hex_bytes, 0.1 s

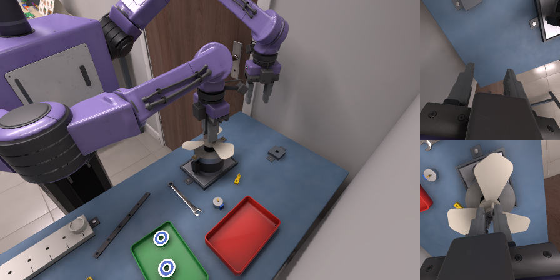R 6 406 459, 0 100 0, -57 0 82, 15. L 160 377 610, 0 100 0, -99 0 -14, 49. Base. Camera 544, 1 68 73, 100 -1 0

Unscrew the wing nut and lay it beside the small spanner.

8008017E67FF80656BFFF8008008008008008007AF800800800
